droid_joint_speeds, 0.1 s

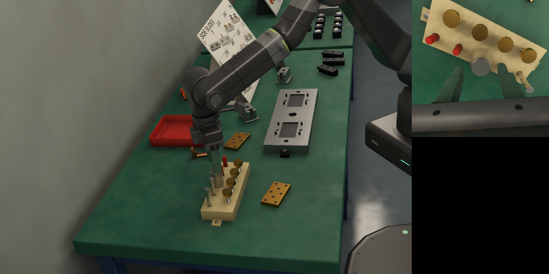R joints 1 51 62 0 67 7, 673 -77 101, -1 0 -100, 14 99 0, 48. Torso joints 472. Base. Camera 1015 976 830, -26 -82 -51, -91 38 -15

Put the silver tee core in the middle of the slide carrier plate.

[0.00, 0.06, 0.05, 0.00, -0.11, 0.00, 0.56, 0.000, 0.000, 0.000, 0.00]
